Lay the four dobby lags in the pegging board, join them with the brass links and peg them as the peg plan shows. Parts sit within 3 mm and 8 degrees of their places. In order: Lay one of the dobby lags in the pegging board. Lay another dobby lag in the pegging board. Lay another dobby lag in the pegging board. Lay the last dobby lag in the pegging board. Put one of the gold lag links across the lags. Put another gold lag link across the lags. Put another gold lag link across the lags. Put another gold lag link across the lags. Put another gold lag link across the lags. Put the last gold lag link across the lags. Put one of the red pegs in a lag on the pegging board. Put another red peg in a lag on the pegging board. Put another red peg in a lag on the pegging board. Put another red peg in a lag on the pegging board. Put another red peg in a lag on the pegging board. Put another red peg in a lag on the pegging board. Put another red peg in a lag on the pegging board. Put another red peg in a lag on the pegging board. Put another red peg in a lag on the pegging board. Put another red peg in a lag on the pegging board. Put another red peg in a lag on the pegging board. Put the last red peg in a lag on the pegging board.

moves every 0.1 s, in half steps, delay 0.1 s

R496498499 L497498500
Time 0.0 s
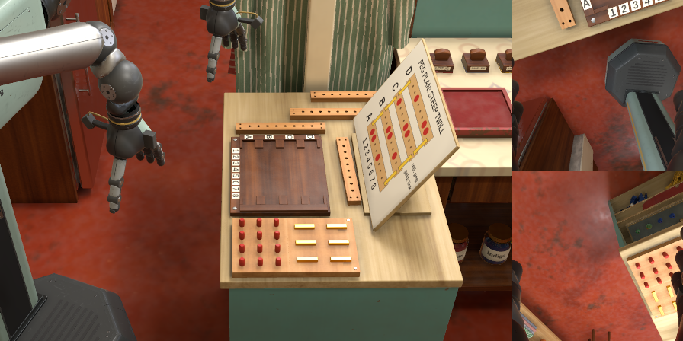C542 R440754525500600500536500593126t500425645i523574647m500574647r477574647e380662482 L480760639500600499464499407126t500576645i523426647m500426647r477426647e425659686

R488498483 Lt500496500i500504500m500504500r500504500
R473500461 Lt500493500i500508500m500508500r500508500
R454500432 Lt500490500i500510500m500510500r500510500
R439498407e426510444 Lt500489500i500510500m500510500r500510500
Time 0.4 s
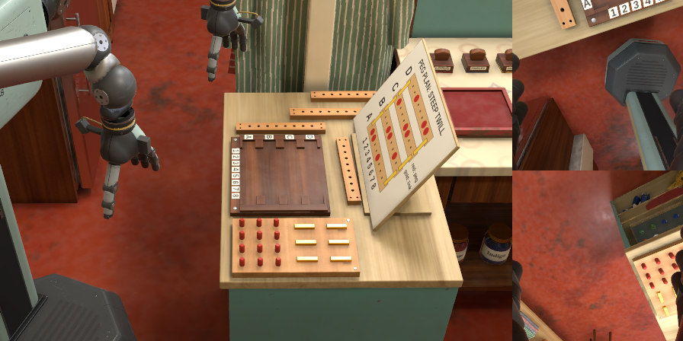C542 R435754517500600500536500593126t500425645i523574647m500574647r477574647e374663476 L481760640500600499464499407118t500569645i523434647m500434647r477434647e425659686

R432498395e415514442 Lt500490500i500509500m500509500r500509500
R432498395e415520447 Li500504500m500504500r500504500
R432500395e414526452 Lt500497500i500499500m500499500r500499500
R433500396e417530457 Lt500498501i500504500m500504500r500504500
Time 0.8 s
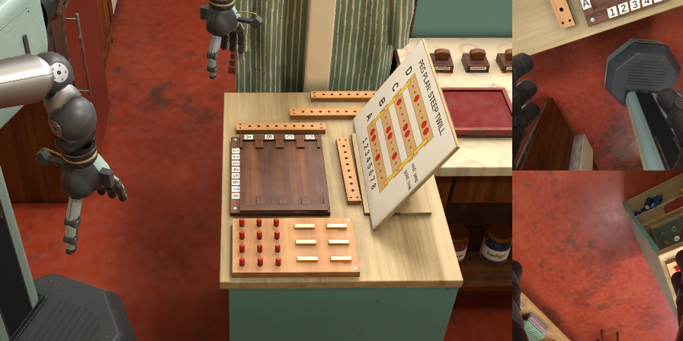C542 R421754494500600501536499593126t500425645i523574647m500574647r477574647e353668463 L480760639500600499464499407102t500560646i523440647m500440647r477440647e425659686

R432498397e420534463 Lt500504500i500501500m500501500r500501500
R433498399e424538470 Lt500500499i500503500m500503500r500503500
R444500414e440528482 Lt500497500i500501500m500501500r500501500
R457498438499500501500e457508496 L497498500t500485501i500507501m500507501r500507501
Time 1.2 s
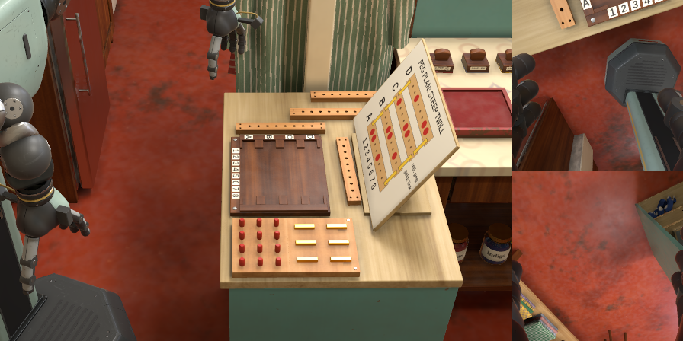C542 R408754472500600501535499593126t500425645i523574647m500574647r477574647e336676456 L480760639500600499464499407100t500561645i523442647m500442647r477442647e426659686

R476496464e479496502 Lt500499500i500501500m500501500r500501500
Re499494504 Lt500498500i500501500m500501500r500501500
Lt500505498i500497499m500497499r500497499
R499498501 Lt500503499
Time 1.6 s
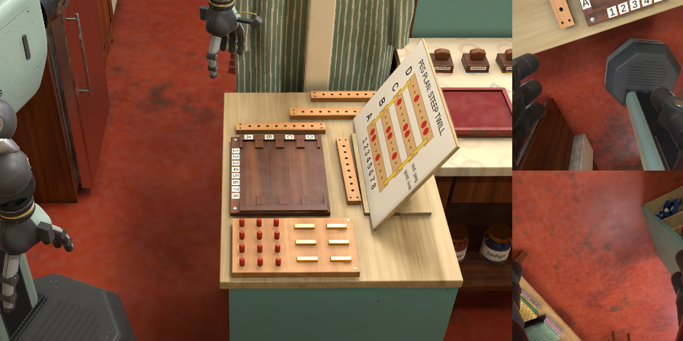C542 R405754467500600501536499593126t500425645i523574647m500574647r477574647e332676456 L480760639500600499464499407094t500557646i523445647m500445647r477445647e426659685

hold
hold
hold
R496496502 L496496502
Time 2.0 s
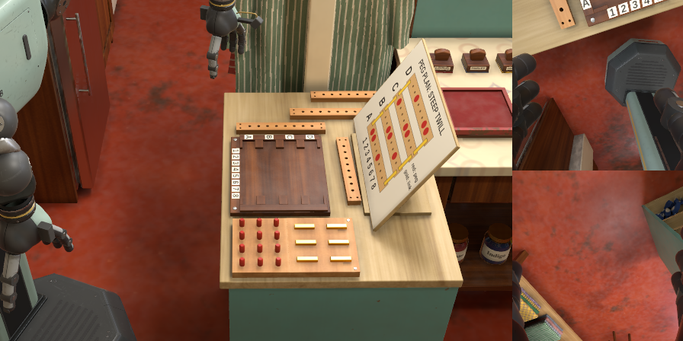C542 R405754467500600500536500593126t500425645i523574647m500574647r477574647e332676456 L480760639500600499464500407097t500558645i523443646m500443646r477443646e425659685

hold
L496498502
hold
hold
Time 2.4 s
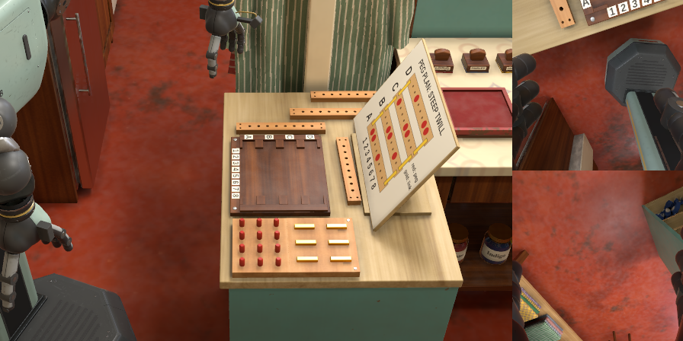C542 R404754467500600500536500593126t500425645i523574647m500574647r477574647e332676456 L480760639500600499464499407098t500558645i523443646m500443646r477443646e425659686

B501500500
B507502498
L499500501 B517504494
B529507491
B539509488
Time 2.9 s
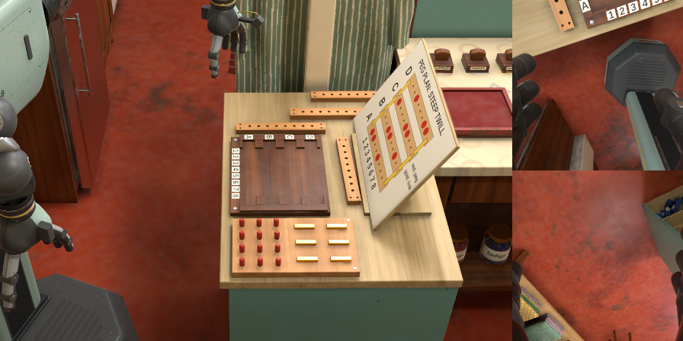C542 R407753466500600500537500593126t500425645i523574647m500574647r477574647e337676455 L484759637501600499463500407098t500558645i523443646m500443646r477443646e434659683

B546511486
B550512484
B549512485
B544510486
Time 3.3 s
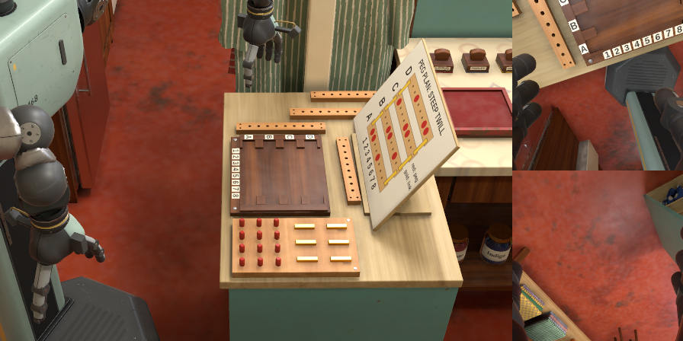C542 R424754460500600500541500591126t500425645i523574647m500574647r477574647e352676453 L509760627500600499458499409098t500558645i523443646m500443646r477443646e459659676

B537508488
B528506491
B514504496
hold
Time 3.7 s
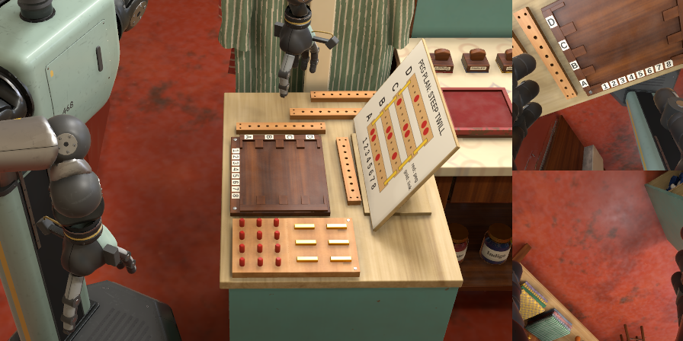C542 R434754455500600500544500590126t500425645i523574647m500574647r477574647e360676450 L524760620500600499456499410098t500558645i523443646m500443646r477443646e473659671

hold
hold
hold
hold
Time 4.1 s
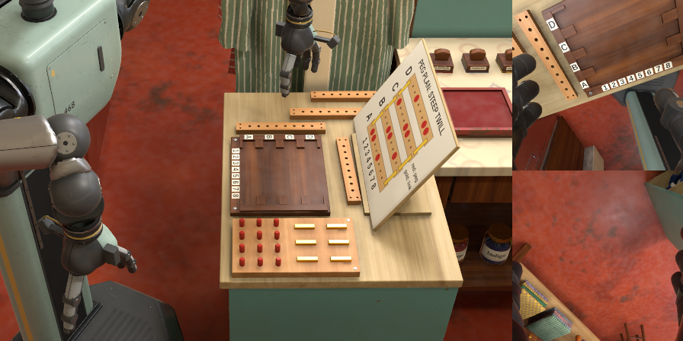C542 R433753456500600500544500590126t500425645i523574647m500574647r477574647e360676450 L523759620501600499456499410098t500558645i523443646m500443646r477443646e473659671

hold
hold
hold
hold
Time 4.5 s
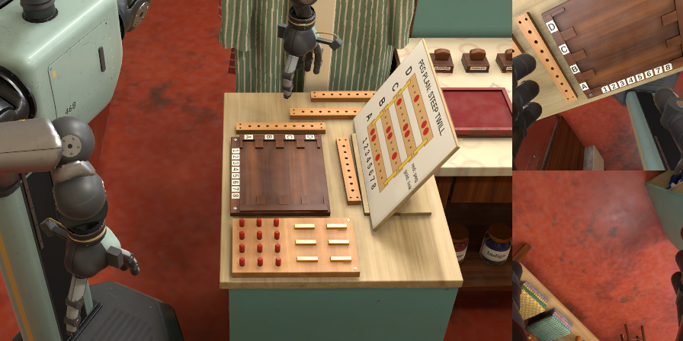C542 R434754455500600500544500590126t500425645i523574647m500574647r477574647e361676450 L524760620500600499456499410098t500558645i523443646m500443646r477443646e474659671

hold
hold
L500498503500498500500
L500498508500496500500
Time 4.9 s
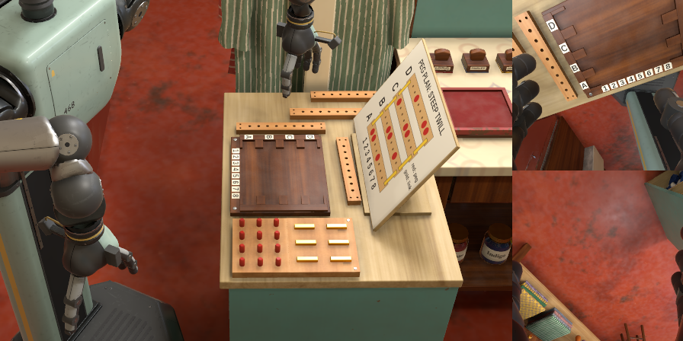C542 R434754455500600500544500590126t500425645i523574647m500574647r477574647e361676450 L524760620500600499456499410098t500558645i523443646m500443646r477443646e474659671

L502496516499492499500
L504492523498488496500
L504490528498486496500e488498513
L504492534500482497500e485498513
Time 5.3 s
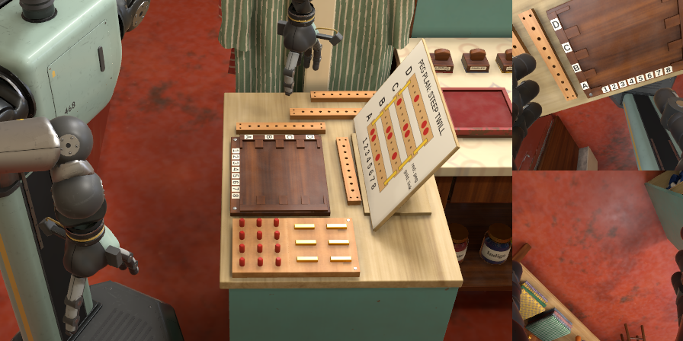C542 R434754455500600500544500590126t500425645i523574647m500574647r477574647e361676450 L525759623502600499462499407098t500558645i523443646m500443646r477443646e471659675

L504492537498480496500e484502520
L503492541497476497500e481504526
L503492547497474497500e480504528
L502494551496470496500e476508532
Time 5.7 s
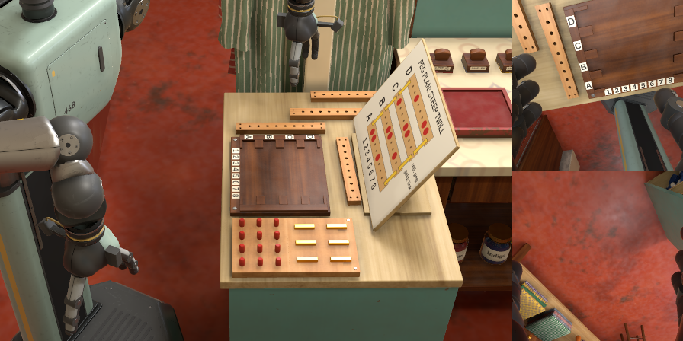C542 R434754455500600500544500590126t500425645i523574647m500574647r477574647e361676450 L526758632504600497479498402098t500558645i523443646m500443646r477443646e466660681

L497496552496468496500e474512533
L496500554494466497500e474514536
L493502554494464497500e473518538
L490506554493464499500e471522539
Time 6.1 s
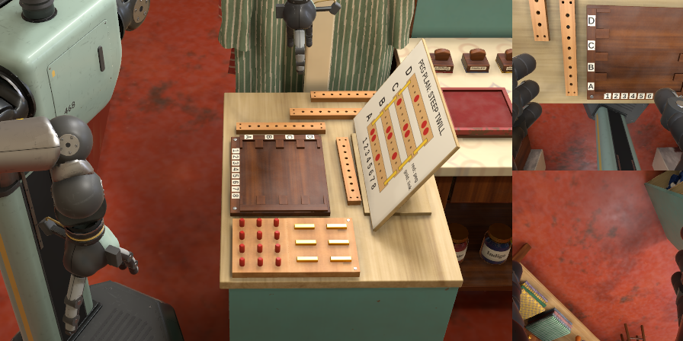C542 R434754455500600500544500590126t500425645i523574647m500574647r477574647e361676450 L526757643508600494503494400098t500558645i523443646m500443646r477443646e460663690

L489512553492462500500
L487516548490460502500
L484520543490462502500
L480526539489460503500
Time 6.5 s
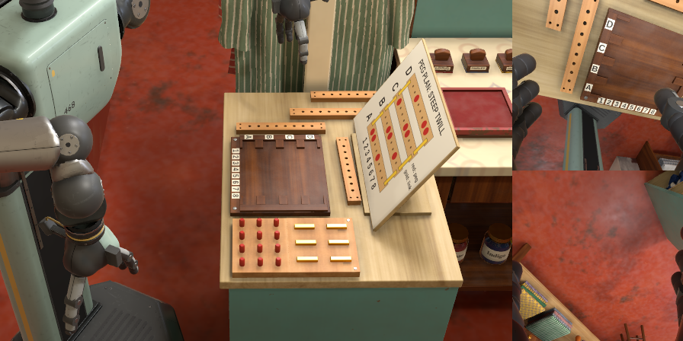C542 R434754455500600500544500590126t500425645i523574647m500574647r477574647e361676450 L524760654509599489532487406098t500558645i523443646m500443646r477443646e453671699

L478530532489462506500e477544539
L478536523487462507500e484554537
L478540515486462509500e487556534
L476542505488464510500e492560531
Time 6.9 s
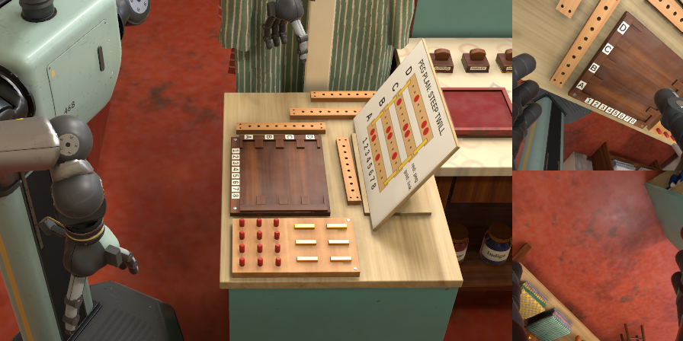C542 R434754455500600500544500590126t500425645i523574647m500574647r477574647e361676450 L520768660509598482559480422098t500558645i523443646m500443646r477443646e448682707

L476544496488468510500e497562527
L476546488488470513500e501560523
L478546479488470513500e506560517
L479544472489472514500e513562512
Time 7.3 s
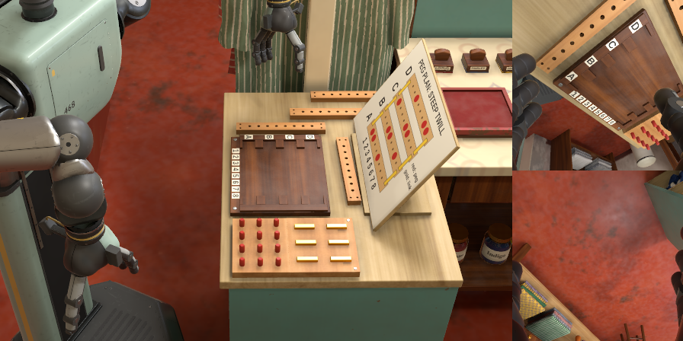C542 R434754455500600500544500590126t500425645i523574647m500574647r477574647e361676450 L515778659505596474578480441098t500558645i523443646m500443646r477443646e447695713

L479542464491474516500e519562509
L482538461492478514500e521556504
L483536457495480514500e525550499
L483534451495482514500e532550492
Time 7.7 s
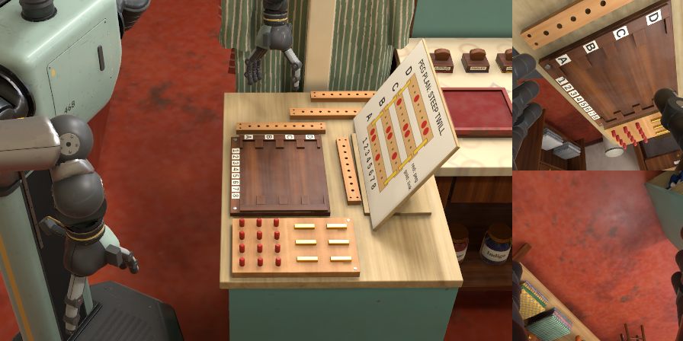C542 R434754455500600500544500590126t500425645i523574647m500574647r477574647e361676451 L511788650500595468590486459098t500558645i523443646m500443646r477443646e451707714

L486528451498484514500e536544490
L487522452499486513500e538536489
L487520455500488511500e538532483
L489516456505488510500e540522480
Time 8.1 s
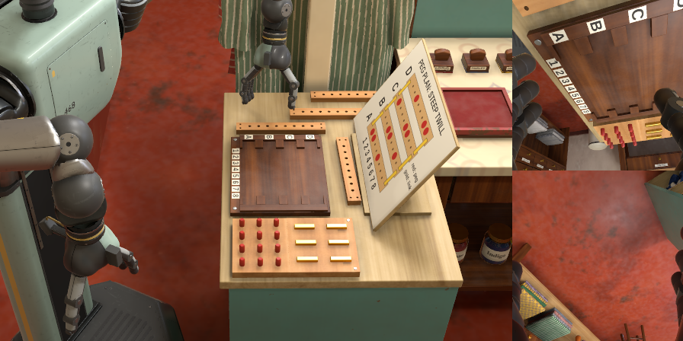C542 R434754455500600500544500590126t500425645i523574647m500574647r477574647e361676451 L509794640494594466595495470098t500558645i523443646m500443646r477443646e459715712

L489514459507488510500e543518477
L490510464506490508500
L493506469507490507500
L496504475510490504500e538504478
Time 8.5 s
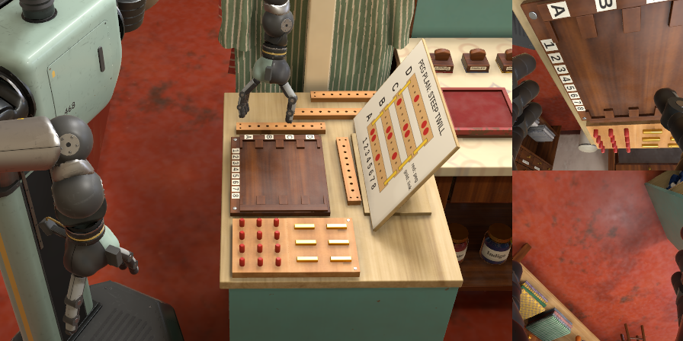C542 R434754455500600500544500590126t500425645i523574647m500574647r477574647e361676451 L507797631490595469598503478098t500558645i523443646m500443646r477443646e467718707

L498502479511492502500e536502479
Re501498501 L498500484513492501500e536488476
L501498490513492501500e532484478
L505492494516490498500e530474474
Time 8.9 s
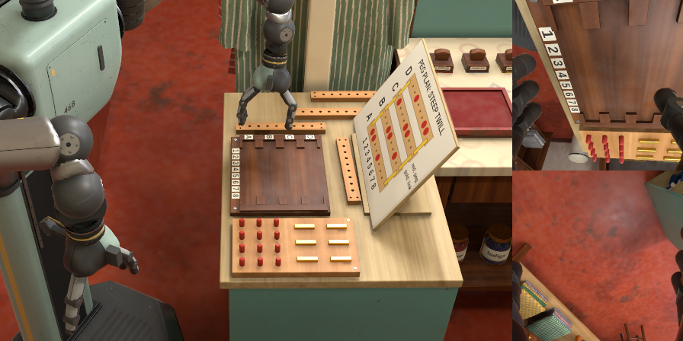C542 R434754455500600500544500590126t500425645i523574647m500574647r477574647e361676451 L507798627489596476599507484098t500558645i523443646m500443646r477443646e473718703

L507490498517488497500e530472474
L507492501514490497500e525478477
L506494503514492497500e523478481
L507492507513490495500
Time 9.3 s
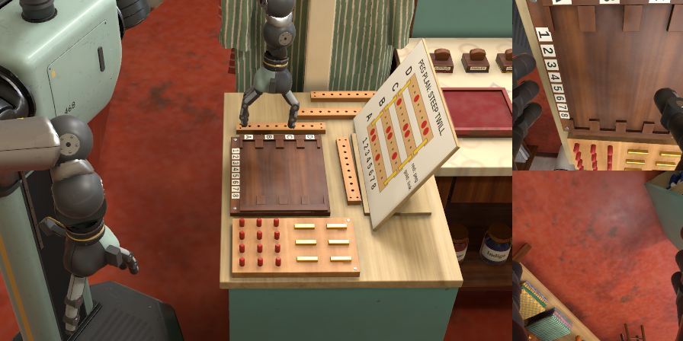C542 R434754455500600500544500590126t500425645i523574647m500574647r477574647e361675451 L509797627492599486600507493098t500558645i523443646m500443646r477443646e479712699

L509490508510492495500e512476487
L507490510510492495500e511474488
L506488508510492495500e511478488
L505492510510494495500e511486488
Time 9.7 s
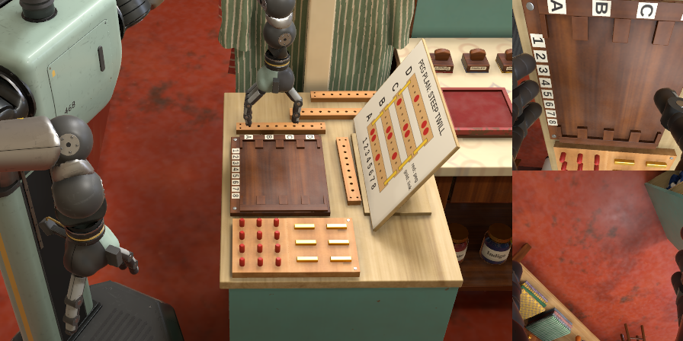C542 R434754455500600500544500590126t500425645i523574647m500574647r477574647e361675451 L511795629496600493600504500098t500558645i523443646m500443646r477443646e481708696

L506492508507496496500e508484488
L504492507506496497500e507482490
L503492506504496498500
L500496506504496498500
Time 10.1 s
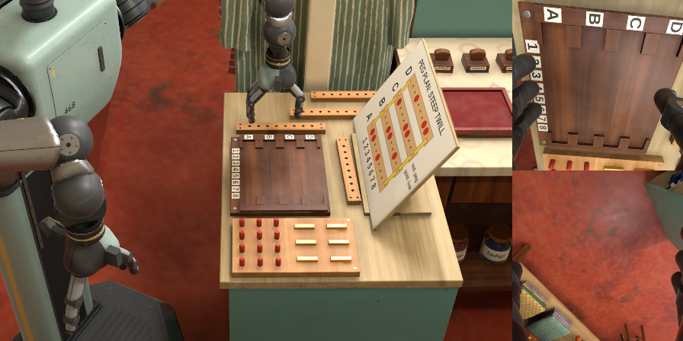C542 R434754455500600500544500590126t500425645i523574647m500574647r477574647e361675451 L512793630499600499600501504098t500558645i523443646m500443646r477443646e482705695

L499498504
L499498501
hold
L499498501
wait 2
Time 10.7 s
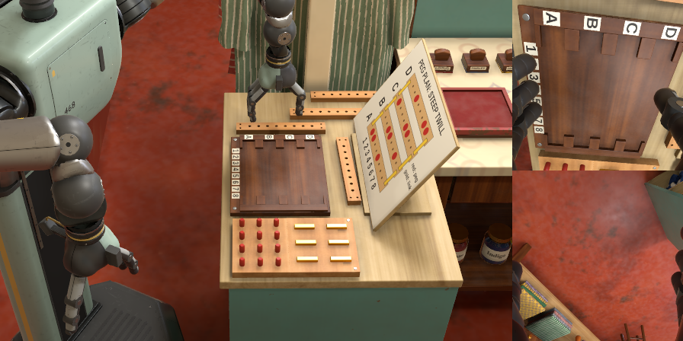C542 R434754455500600500544500590126t500425645i523574647m500574647r477574647e361675451 L513793631500600500600500505098t500558645i523443646m500443646r477443646e482705694

hold
hold
L500498500
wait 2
L522512491t500498500i500501500m500501500r500501500
L549524480t500494500i500505500m500505500r500505500
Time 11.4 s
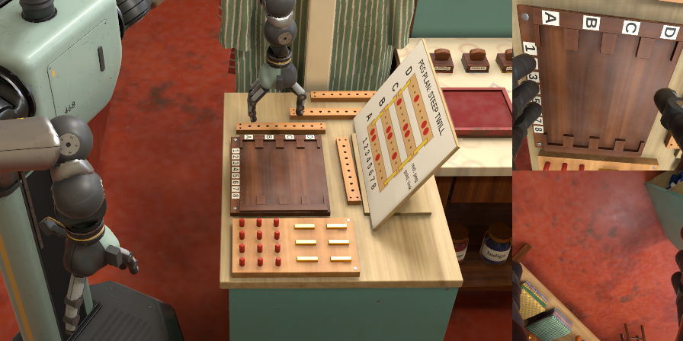C542 R434754455500600500544500590126t500425645i523574647m500574647r477574647e361675451 L515794630500600500600500505097t500558645i523443646m500443646r477443646e484704693

L575536469t500491500i500508500m500508500r500508500
L594544462499500499500t500489500i500511500m500511500r500511500e556484423
L602548459i500511500m500511500r500511500e557496416
L606548457t500494500i500512500m500512500r500512500e555520415
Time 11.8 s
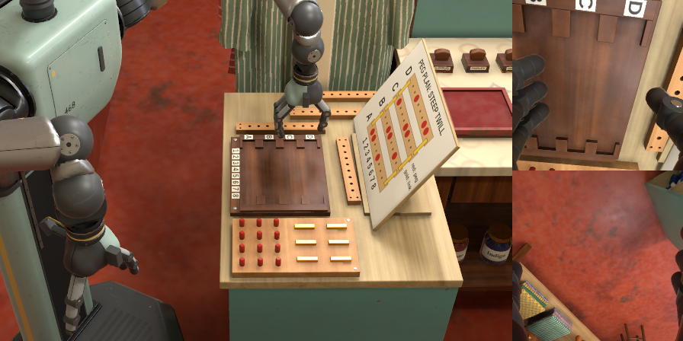C542 R434754455500600500544500590126t500425645i523574647m500574647r477574647e361675451 L535804622499600500600501505077t500549645i523453646m500453646r477453646e496702677

L599546459t500495500i500512500m500512500r500512500
L592544460500500497500t500495499i500512500m500512500r500512500
L573532469t500493499i500512500m500512500r500512500e530536430
L550522479t500492500i500505500m500505500r500505500
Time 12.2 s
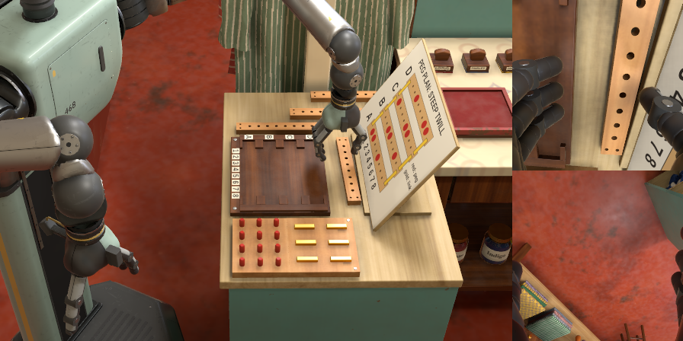C542 R434754455500600500544500590126t500425645i523574647m500574647r477574647e360676451 L555813614500600500600500505059t500543645i523467646m500467646r477467646e505709659

L524510492t500490500i500505500m500505500r500505500
L507500498t500489500
L499498501t500497500
L496498502499500499500t500490498i500508499m500508499r500508499
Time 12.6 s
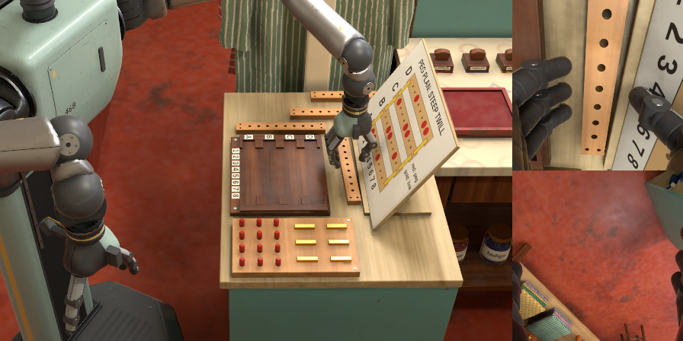C542 R434754455500600500544500590126t500425645i523574647m500574647r477574647e360676451 L559815613500600500600500505045t500534645i523471646m500471646r477471646e506711656

L499498501t500499500i500501500m500501500r500501500
L499500501t500495500i500501500m500501500r500501500
L499512501t500499501i500499501m500499501r500499501
L499522501t500494499i500504500m500504500r500504500
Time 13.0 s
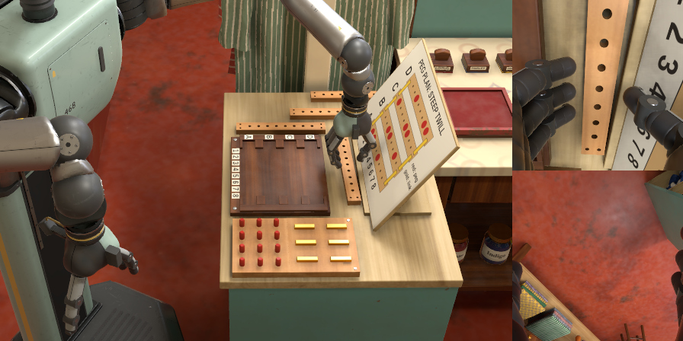C542 R434754455500600500544500590126t500425645i523574647m500574647r477574647e360676451 L559816613500600499600500505039t500530645i523474646m500474646r477474646e506711656

L499524501t500500501i500501500m500501500r500501500
L497520500t500499500i500501500m500501500r500501500
L492512500t500499501i500499500m500499500r500499500
L484506502
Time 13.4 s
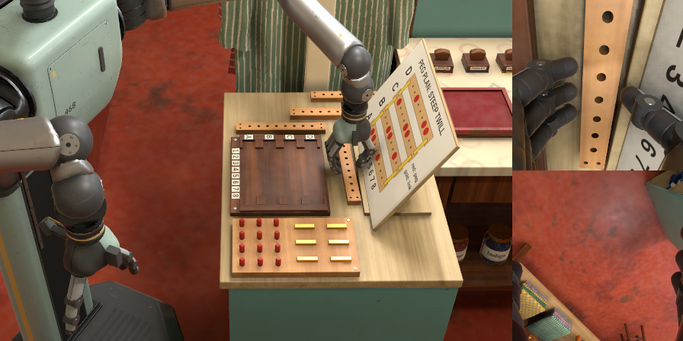C542 R434754455500600500544500590126t500425645i523574647m500574647r477574647e360676451 L558821613500600500600500505035t500528645i523475647m500475647r477475647e507714655

L484504502
L487508502
L489514500
L489516500t500498499i500502500m500502500r500502500
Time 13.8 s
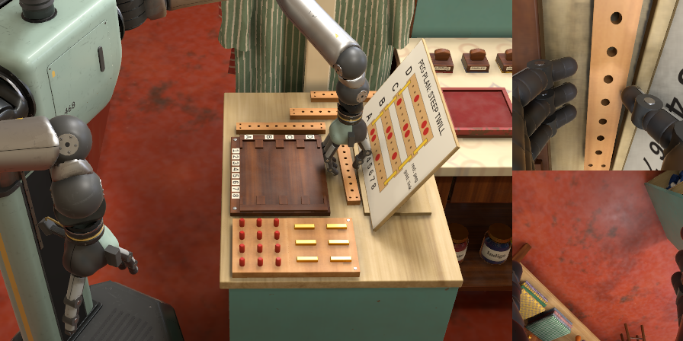C542 R434754455500600500544500590126t500425645i523574647m500574647r477574647e360676451 L557821613502600499600498505037t500530645i523475647m500475647r477475647e506714657

L490518502t500499500i500505500m500505500r500505500
Lt500499500
Lt500499500i500501500m500501500r500501500
Lt500494499i500501499m500501499r500501499
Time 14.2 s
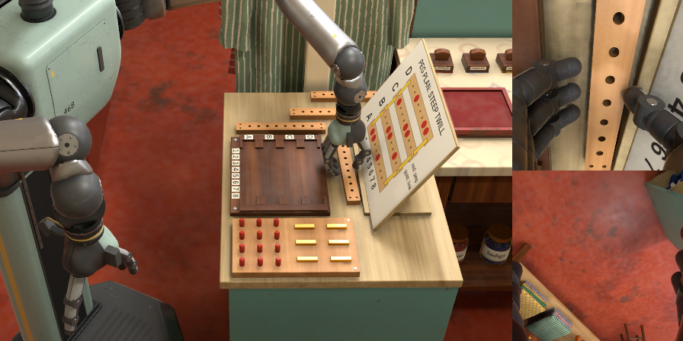C542 R434754455500600500544500590126t500425645i523574647m500574647r477574647e361676451 L556821613503600500600497505034t500531645i523479647m500479647r477479647e506714658

hold
Lt500493499
Li500501500m500501500r500501500
L490514502
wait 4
